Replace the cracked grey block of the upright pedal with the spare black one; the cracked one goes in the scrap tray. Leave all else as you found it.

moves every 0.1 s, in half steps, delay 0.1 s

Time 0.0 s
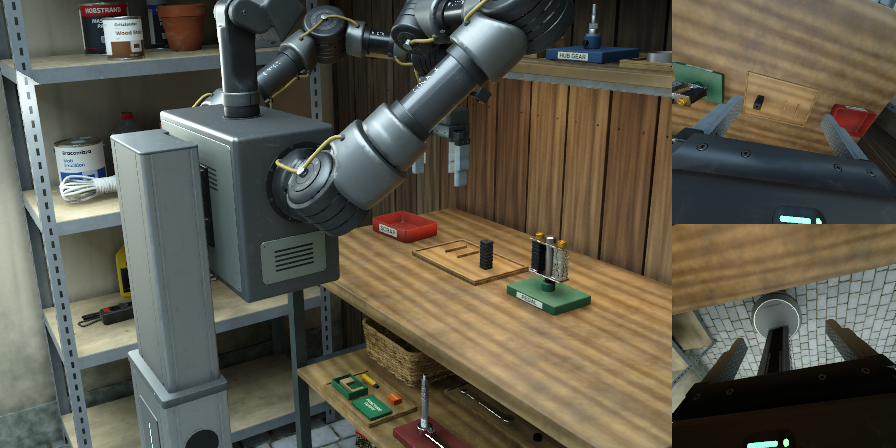C518 R545583571500600500552500415110e567508512 L556603676500600500448500585110e493524675

hold
L498502499
L493510496497506501500
L485522490489516503500
L473536483484524505500e491530536
L463548475477532503500e484546553
L455556470471542502500e477556563
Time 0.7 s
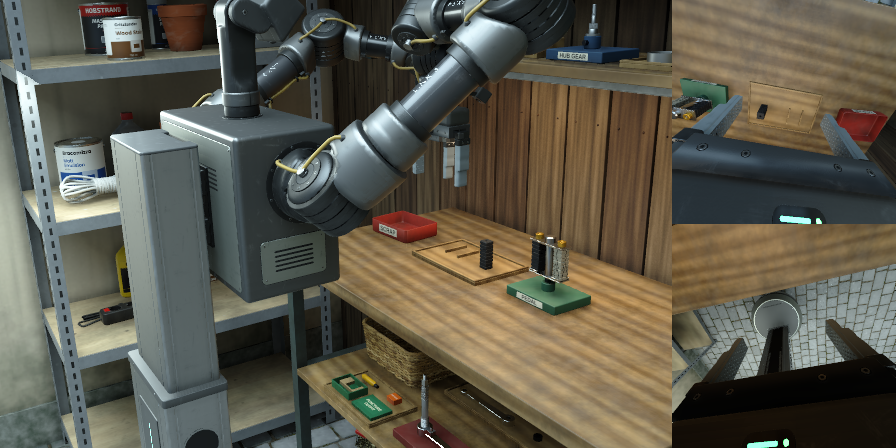C518 R545583571500600500552500415110e567508512 L553608674498600494457505590110e492528680

L443558466466550499500e468566569
L434556463463556493500e455576578
L425550463459560487500e445586579
L418544466459562479500e431592578
L413536472459564470500e414596576
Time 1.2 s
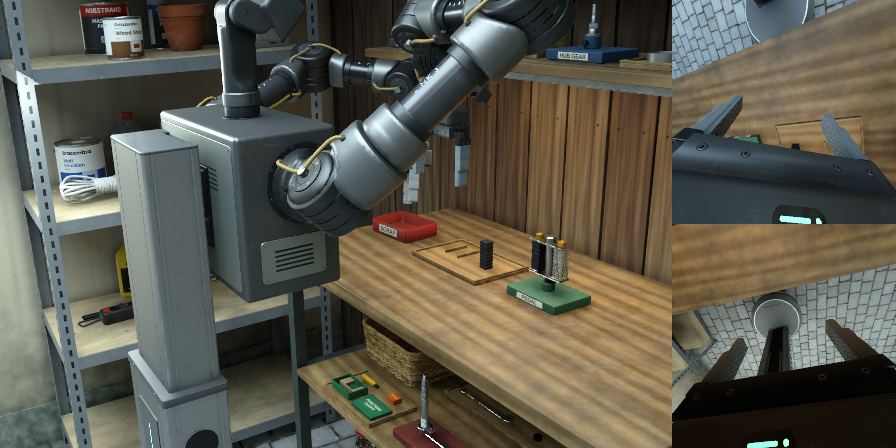C518 R545583571500600500552500415110e567509512 L537623665491594466503535594110e482546699

L408528481463562463500e400594568
L402522491467560456500e387594559
L398516498473558450500e377590548
L394514505482554446500e366576535
L395512512491550447500e365560521
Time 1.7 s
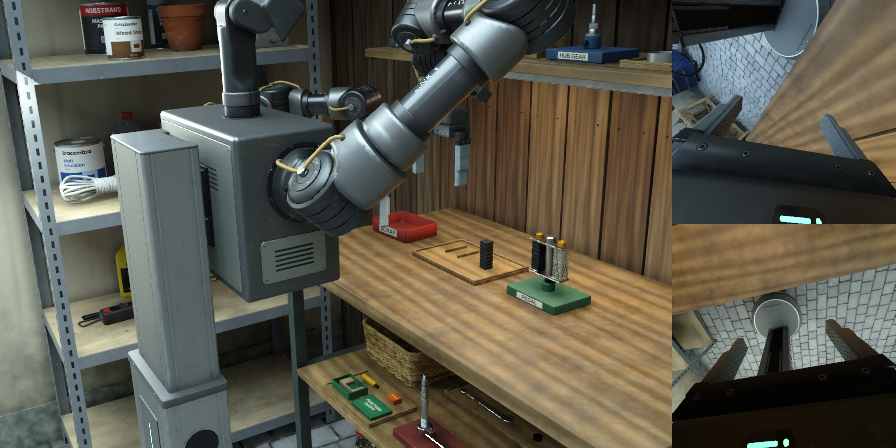C518 R545583571500600500552500415110e567508512 L512630661496581442565546560110e454571716

L396508518499548449500e369542509
L395508520504546452500e369528501
L401504518510542457500e380512493
L406504516516540463500e391502485
L415504517517538469500e405494482
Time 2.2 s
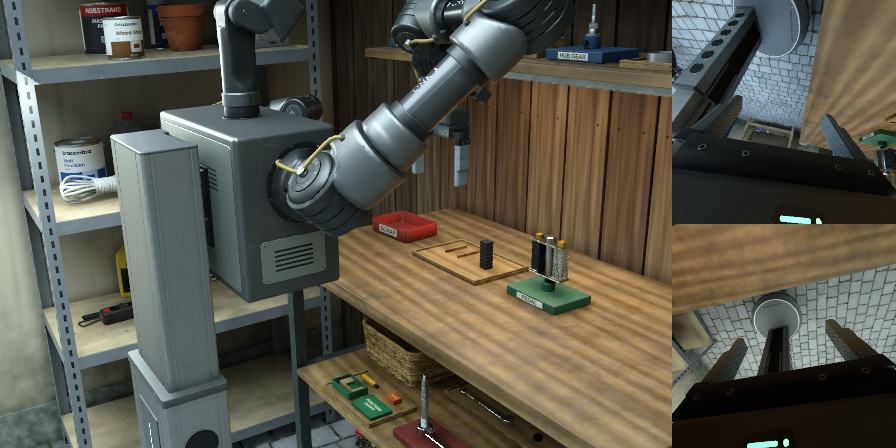C518 R545583571500600500552500415110e567509512 L484633666507580441597508522110e418581718

L423502515518534476500e418486479
L436502512517528482500e433480481
L447500509514524487500e448482482
L460498505511518492500e467490489
L477500503507512495500
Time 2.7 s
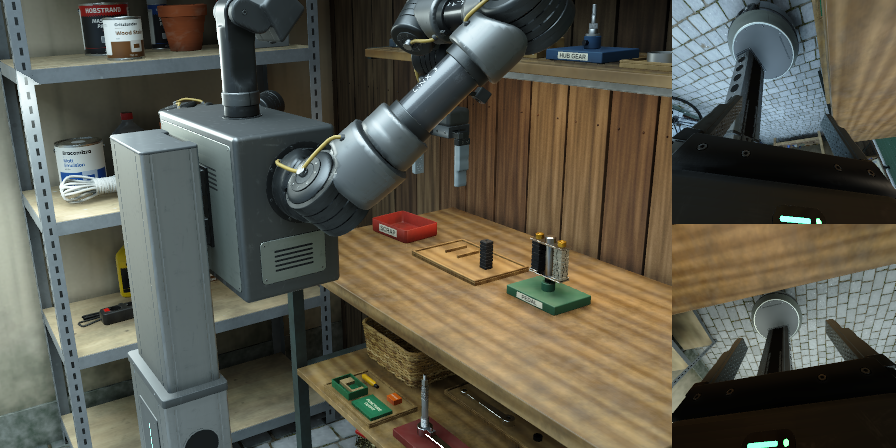C518 R545583571500600500552500415110e567509512 L464633669510587451598484492110e397578714

L490500501
L497500501
hold
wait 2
L499500502
L499498513502500497500
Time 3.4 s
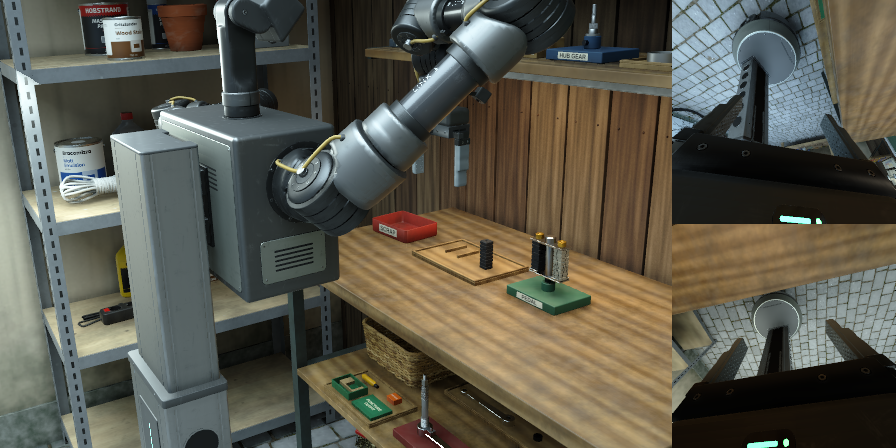C518 R545583571500600500552500415110e567508512 L461633670510588454597482486110e394577713

L495496534506498494500
L489494558510496490500
L477490583517496486500
L464482606524498486500e438448463
L450470628532500488500e439432457
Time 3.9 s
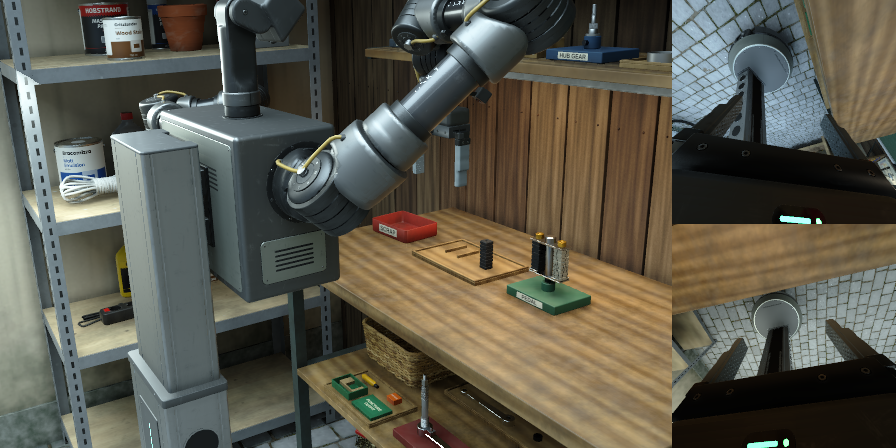C518 R545583571500600500552500415110e567508512 L458632682517590461596476487110e385571709

L434454647541504493500e447410452
L423434651548510499500e456396448
L416408655554516505500e471384445
L416386648558522511500e490376444
L424370636557526520500e508376445
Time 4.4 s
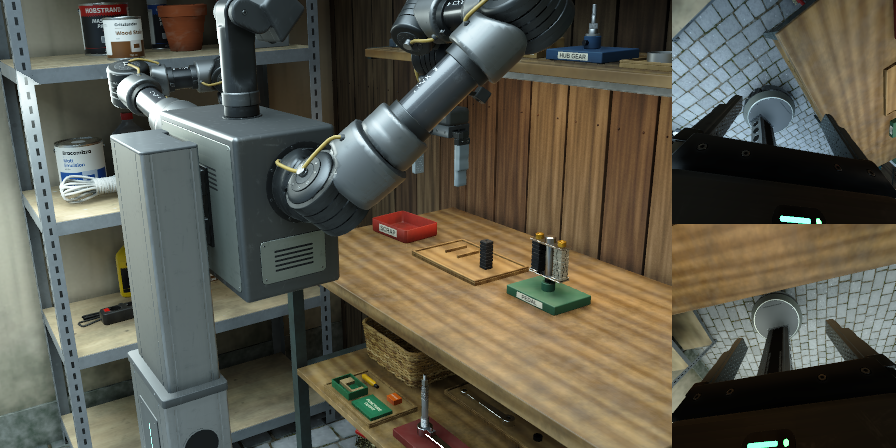C518 R545583571500600500552500415110e567508512 L441617720520598495593479471110e372547696

L441362618553528525500e525384450
L463364596547528526500e535400458
L480376573540526527500
L490396554533524523500
L498426536523518517500
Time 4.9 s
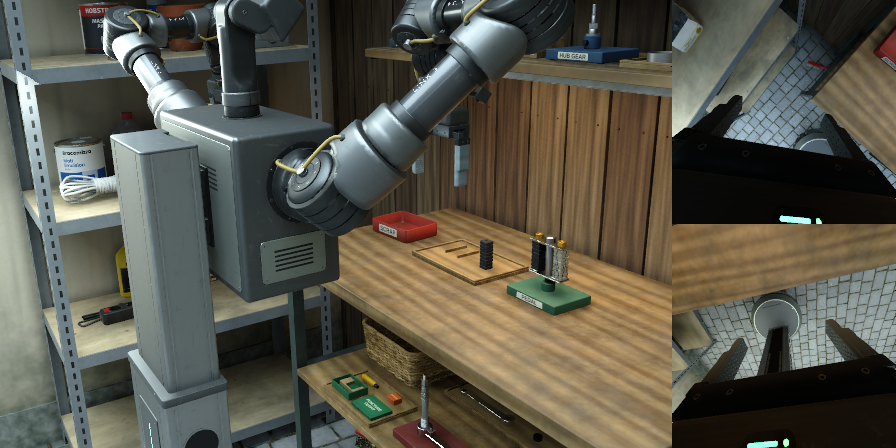C518 R545583571500600500552500415110e567508512 L427582750504593536583517446110e379518684

L501458519513508510500
L501484507
L499498502500500500500
hold
hold
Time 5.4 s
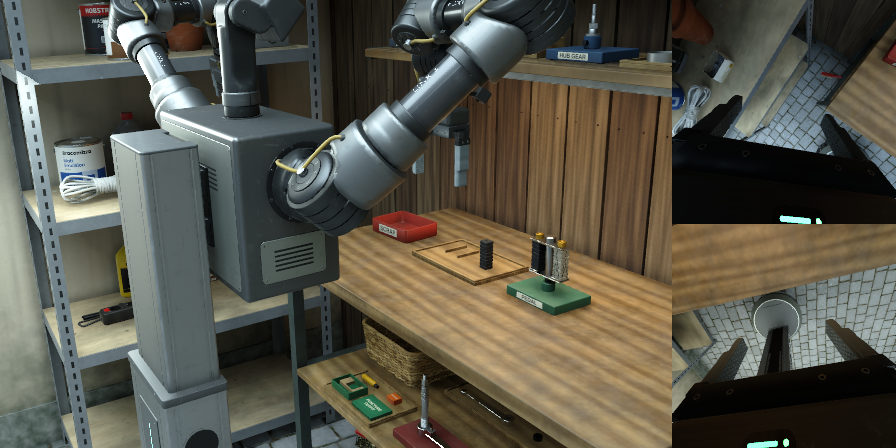C518 R545583571500600500552500415110e567508512 L427572755500589545576529442110e383512681

hold
R500506500e500506500 L500506500e499508502
R500516500e500516500 L500516500e499518502
R500528500e500528500 L500528500e500528500
R500536500e500536500 L500536500e500536500
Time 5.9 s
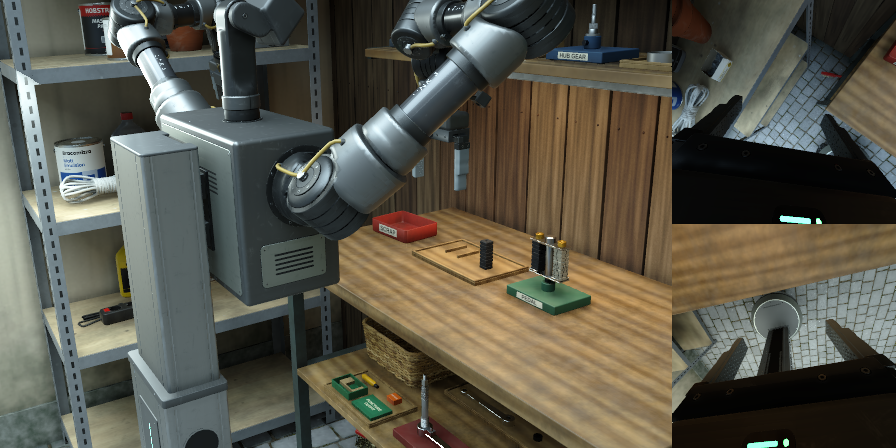C518 R545586571500600500552500415110e567510512 L427574755500589545576529442110e383514681

R500546500e502544501 L500546500e499542502
R500550500e503546502 L501550498e498546503
R501546498e502544501 L501546498e499544502
R500544500e502542501 L500542500e500542500
R498544499e502544501 L500542500e500542500
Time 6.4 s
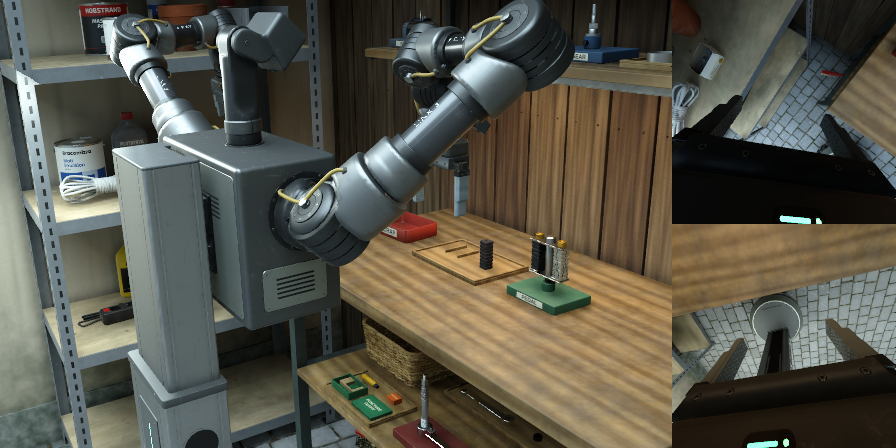C518 R545598571500600500552500415110e568521512 L427587755500589545576529442110e382525681

R498540499e498542499 L500540500e500540500
R501538498e499540497 L500540500e500540500
R501538498e498540499 L500538500e500540500
R500540500e500542500 L500540500e500542500
R500542500e500542500 L500542500e500542500
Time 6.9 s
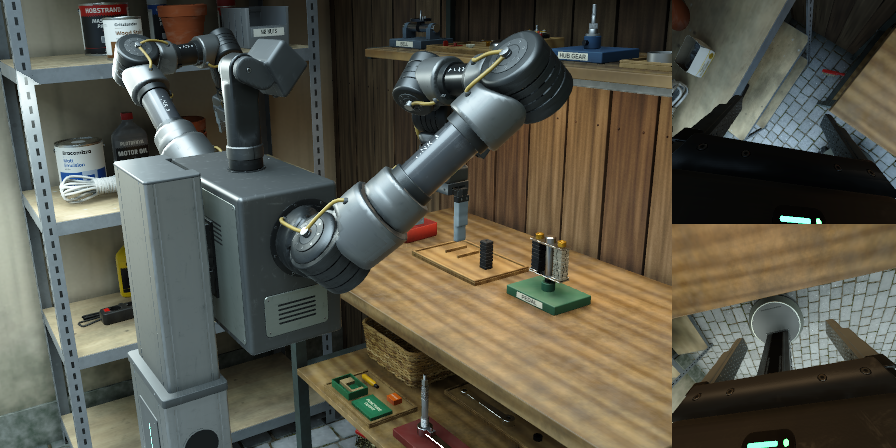C518 R545609571500600500552500415110e568533512 L427598755500589545576529442110e382536681

R500542500e500542500 L500542500e500542500
R500542500e500542500 L500542500e500542500
R500542500e500542500 L500540500e500542500
R500540500e498540499 L500538500e501540498
R500542500e500542500 L501542498e500542500
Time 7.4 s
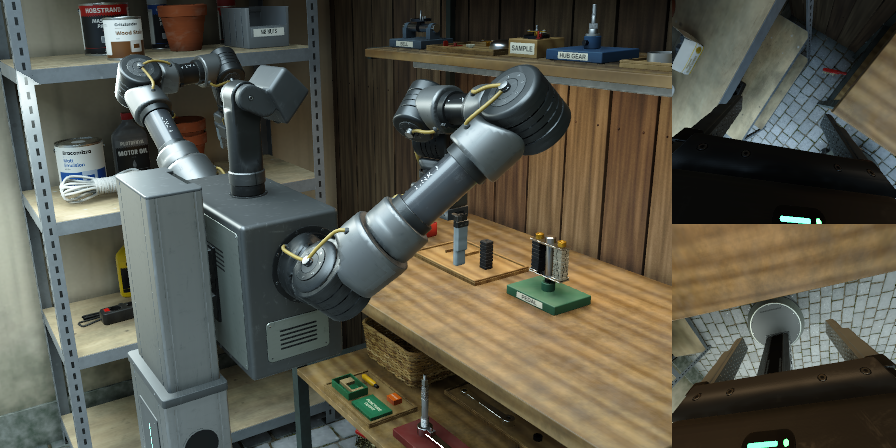C518 R545621571500600500552500415110e568544512 L427609755500589545577529442110e382548682

R500540500e500542500 L499542497e500542500
R500542500e500542500 L500542500e500542500
R498540499e498542499 L500540500e501540498
R499534497e497538496 L500534500e502538497
R501524498e496530495 L500524500e502530497
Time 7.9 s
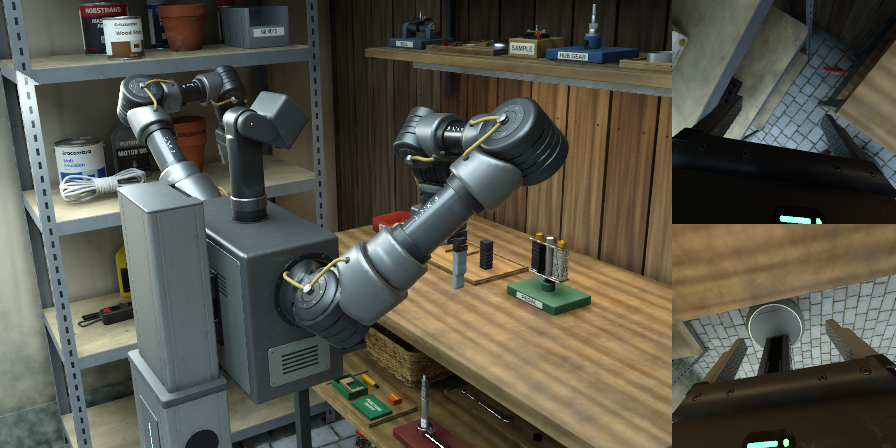C518 R544632571500600500552500415110e568555512 L427621755500589545576529442110e383559681

R500514500e497518498 L500512500e501518498
hold
hold
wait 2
L501502498
B500500498
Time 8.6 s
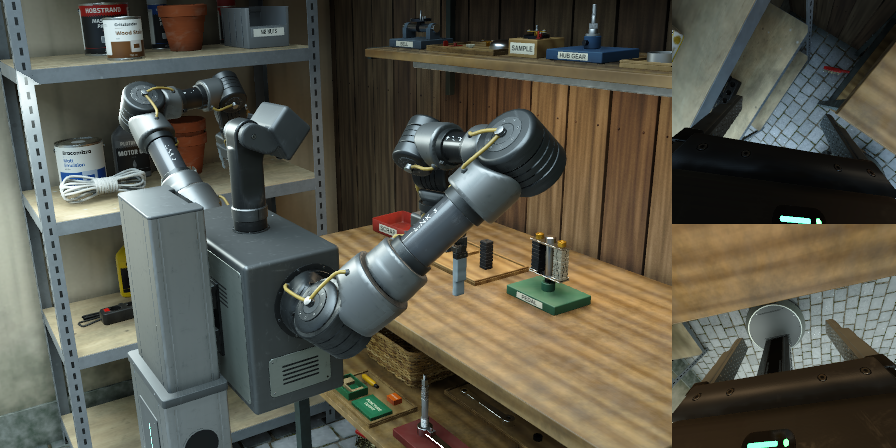C518 R544634571500600500552500415110e567560512 L427623755500589545576529442110e383563681

B499500492
B498500483
B496500473
R502500497 L503498499 B495500464
B494500454
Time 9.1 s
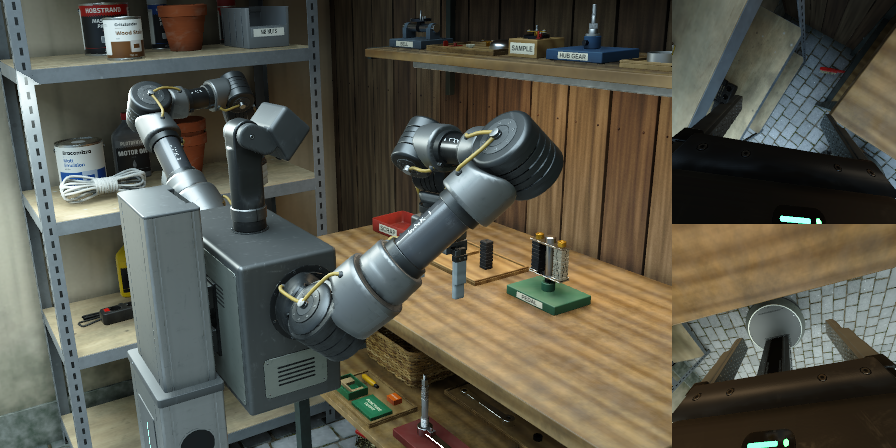C518 R544635566500600500548500412110e564560506 L435623755503589545574529439110e388563683

B494500447
L503500499 B493500440
L503500499500502500500 B492501435
B491501430
B490501426
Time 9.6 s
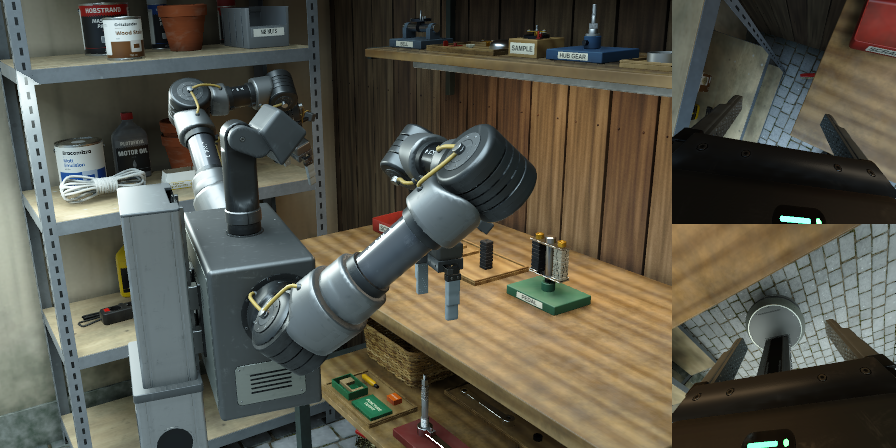C518 R540635544500600500529500404110e547560481 L474623752512589543559529424110e412563692

R499500497 B490501424
B490501421
L501500498 B490501420
B490501421
B490501423
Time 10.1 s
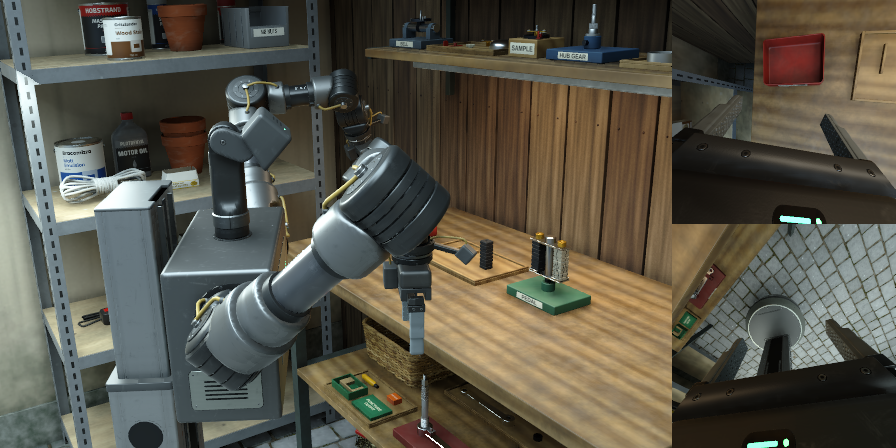C518 R526635516500600500499500400110e514560453 L524623734524589538534529410110e447563695

B491501425
B491501429
B492501434
L499500502 B492501440
R499500502 B493501447
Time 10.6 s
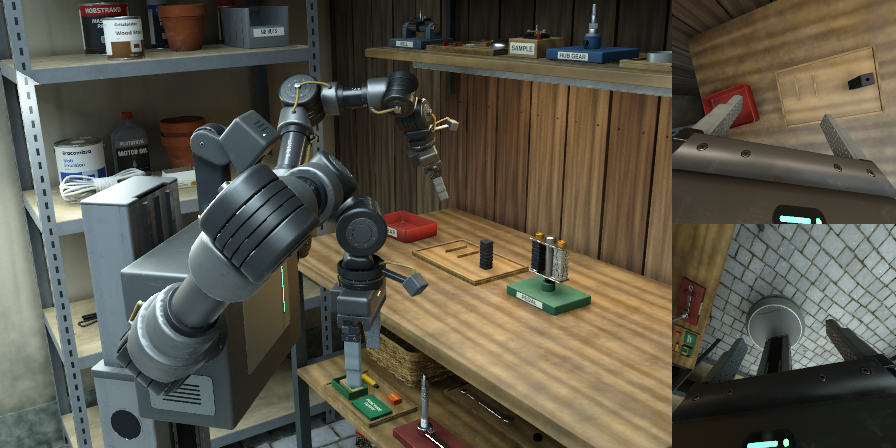C518 R506635494500600500472500404110e477560437 L565623704534589530508529405110e480563687

B494501455
L499500502 B496500463
R502500501 L499500502 B497500472
B498500481
L499500502 B499500490
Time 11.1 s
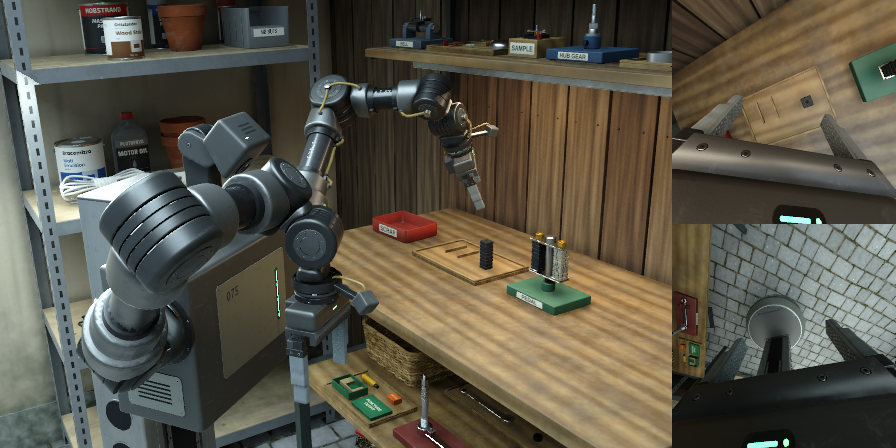C518 R492635484500600500457500410110e454560433 L584623682538589524492529405110e498563679

L498500503500498500500 B496500492
R502500501 B486501483
L498500499 B474501467
R491498500 B462502454
L492494498501502498500 B453503444
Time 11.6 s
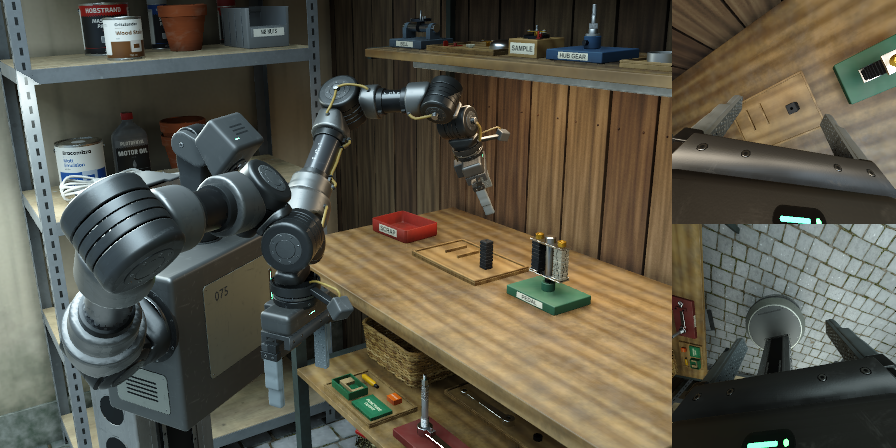C518 R482635482500600500450500413110e440560434 L588624673539589521486529405110e501563677

B449503438
B448503437
R502500501 B450503438
B456502445
B466502457
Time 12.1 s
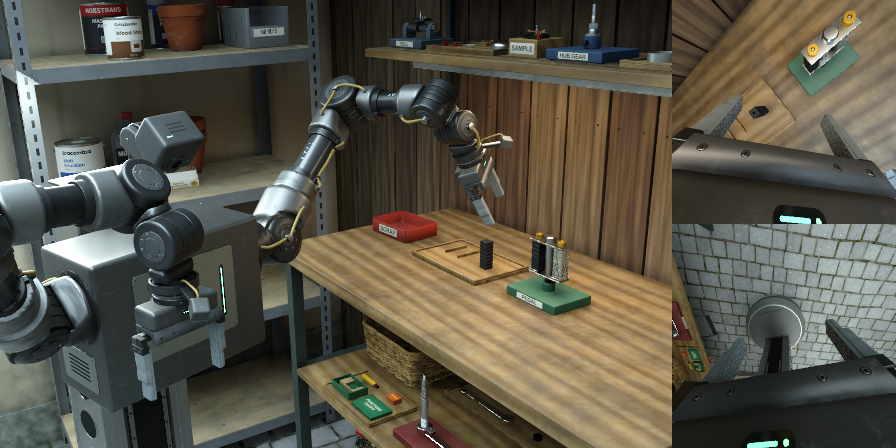C518 R439635488500600500431500428110e387560451 L586623648544589511463529412110e504563672

B478501472
R508502498 L507504499 B490501488
L506504501
hold
hold
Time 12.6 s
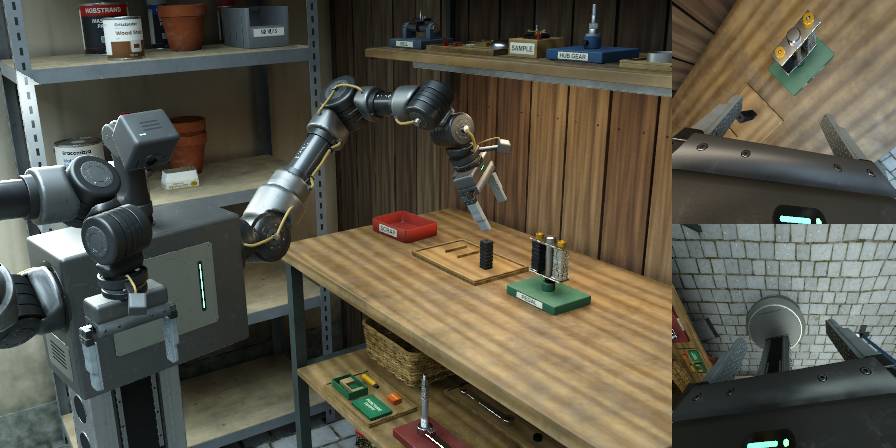C518 R424635493500600500425500434110e369560460 L584623640545589507456529415110e504563671

hold
hold
hold
hold
hold
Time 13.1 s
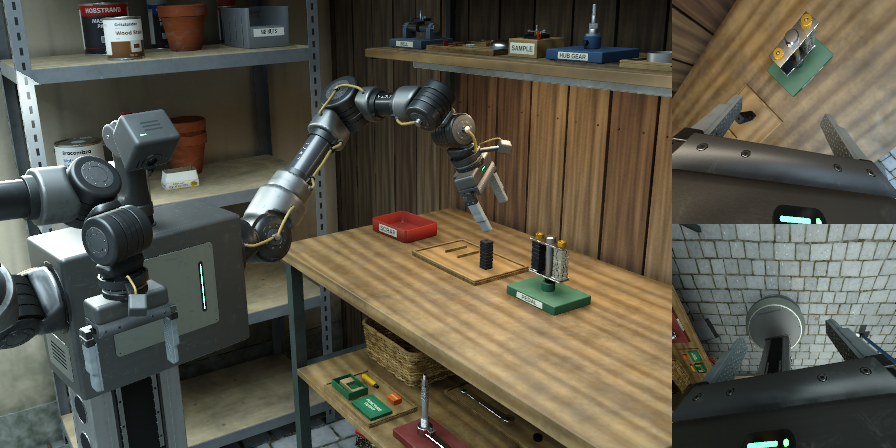C518 R423635493500600500425500434110e369560460 L585623639545589507455529415110e505563671

hold
L504500500501502503496 B500500500
L511500501501506507483e506488481
L522502501504512514500e517484466
L532504504505518519469e533486450
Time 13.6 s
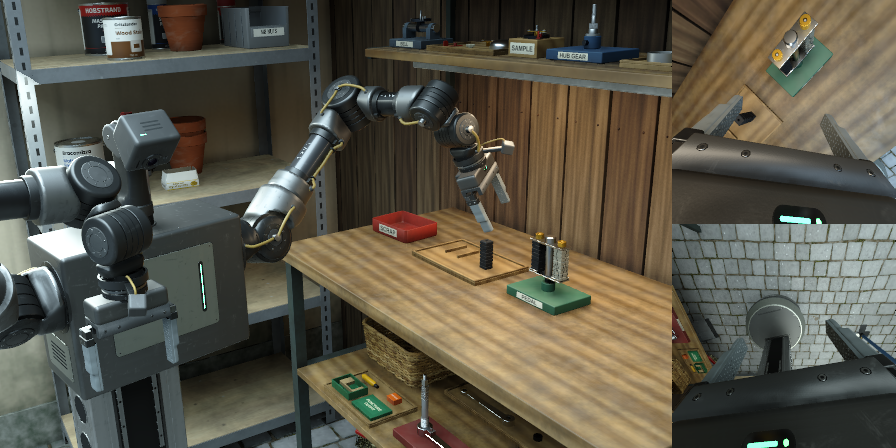C518 R423635493500600500425500434110e368560460 L586623639543590506453528417103e505562669

L544504506505526528500
L553506507507532533472
L556508506504534534500
L554510505500532530480
L548508504498528524500
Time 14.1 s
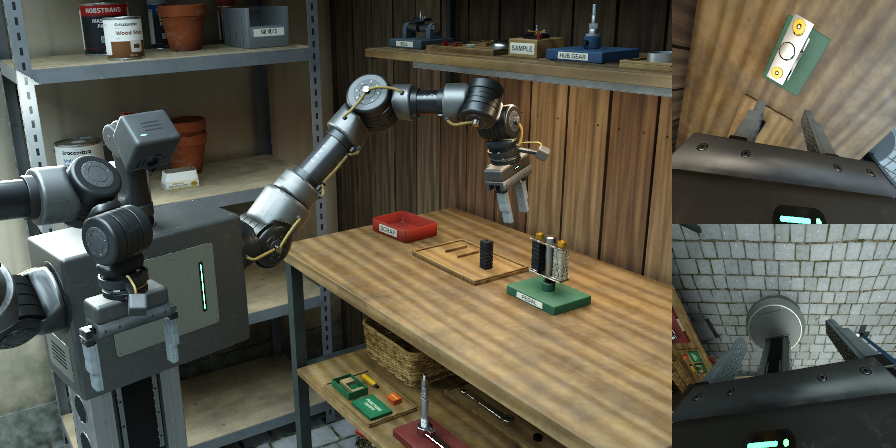C518 R423635493500600500425500434110e368560460 L598625641519598503428516433051e521560644

L539506504497524521496
L529504502498520515500
L518504501499512511500
L506502501499506506500
hold
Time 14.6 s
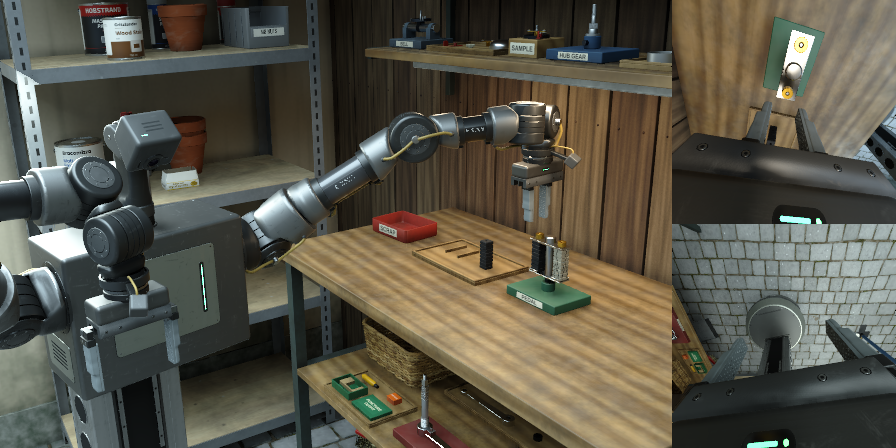C518 R423635493500600500425500434110e368560460 L607626641501600500414501449034e538575622

L500498500
hold
hold
L502502492
L505504482
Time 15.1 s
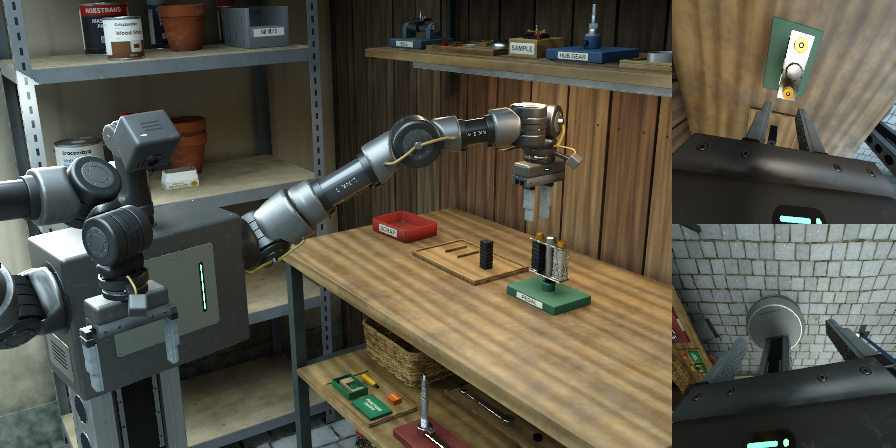C518 R423635493500600500425500434110e368560460 L608626641500600500414500450034e538576622

L507518479
L504536484500502500500
L502540492
L501532498
L500520500
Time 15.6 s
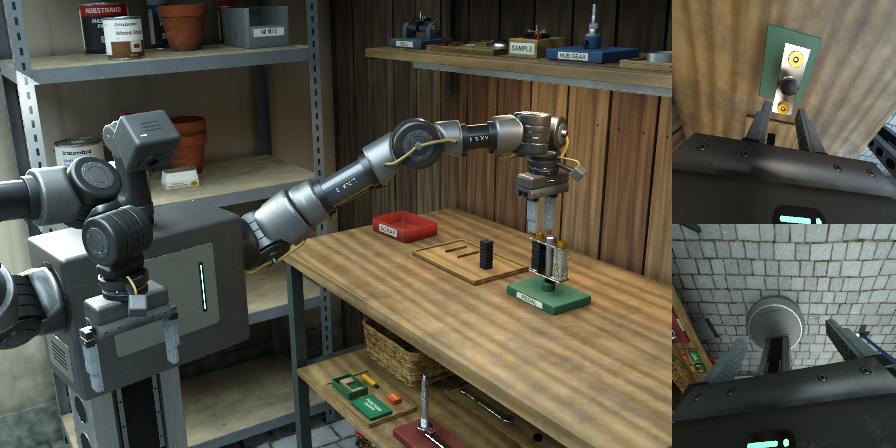C518 R423635493500600500425500434110e368560460 L609633637500600500413500450034e539577621

hold
L498502499
L500500500500500500466
hold
hold
